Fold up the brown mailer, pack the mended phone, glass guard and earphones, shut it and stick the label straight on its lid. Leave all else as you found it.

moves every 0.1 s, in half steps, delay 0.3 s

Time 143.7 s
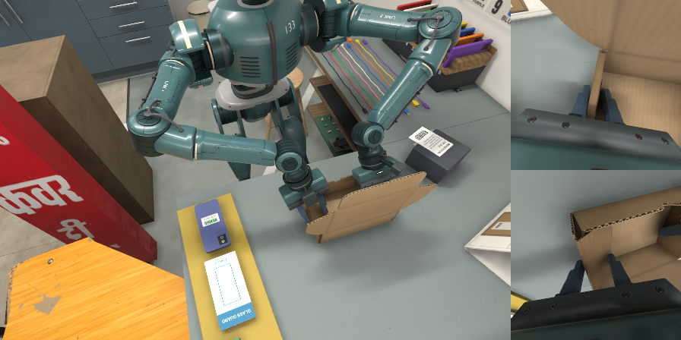C555 R533672329533590470591479536040e443603349 L581679341530581450405517472024e608595415

R502512490482510512500
hold
R500502498500500502497
hold
R500500498500500500500
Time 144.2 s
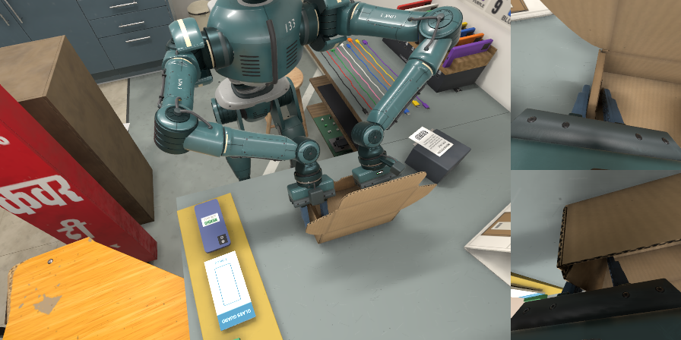C555 R533676326516583446596500528039e454603349 L581679341530581450405517472024e608595415

hold
hold
R490500496496500510493
R482498494492500518500
R480496492489500526493
R482496490489500528500
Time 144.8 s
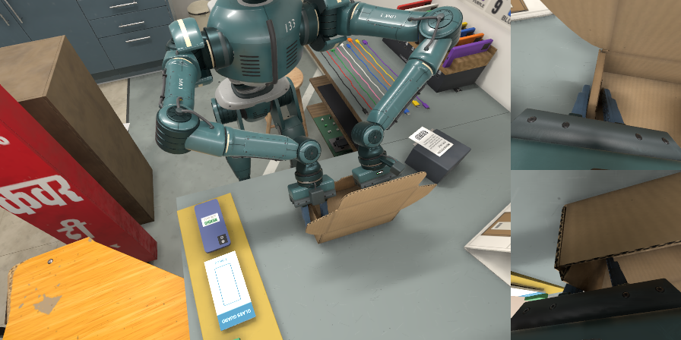C555 R533676326516583446596500529033e455603350 L581679341530581450405517473024e608595415

R488498492494502518493
hold
R496504494498502504493
hold
R496504496498500504493
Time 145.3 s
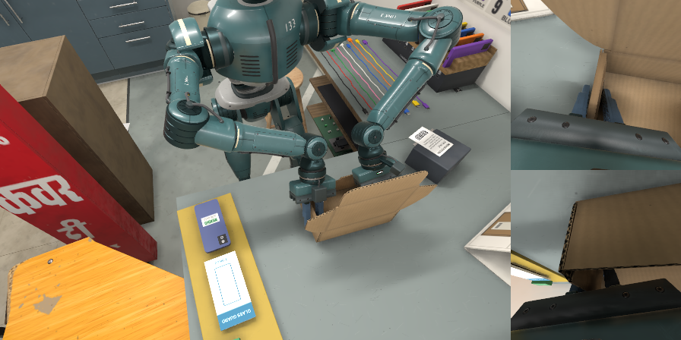C555 R530675325503581441594517529020e459600350 L581679341530581450405517473023e608595415

hold
hold
R498506498498502508494
hold
R498506498
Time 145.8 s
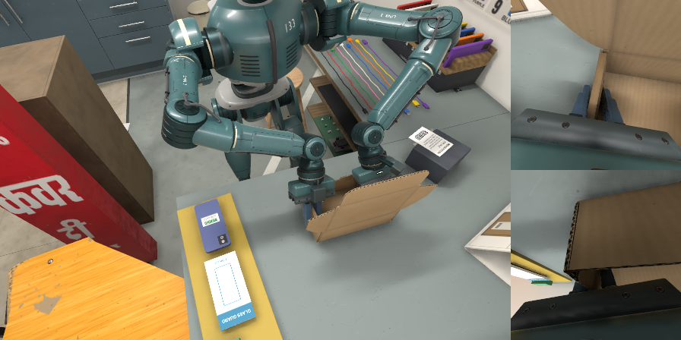C555 R530675325504581441594516529015e458600350 L581679341529581450405517473024e608595415

hold
R498506498498502508500
hold
hold
R498516498498502506509
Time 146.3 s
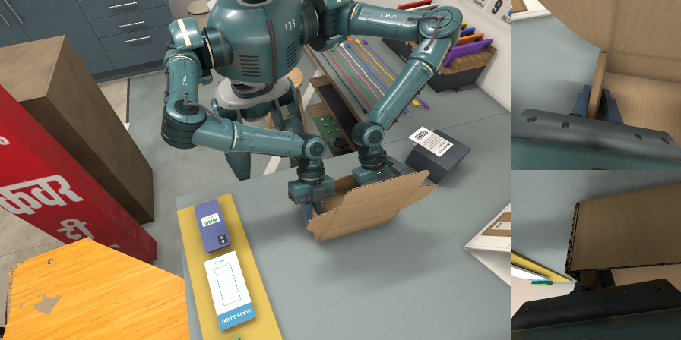C555 R530674325505581441594516529013e458600350 L581679341529581450405517473024e608595415

R498526498498502504500
R498530498498502506509
R500528498500500504509
R500532500
R500536500500500504509
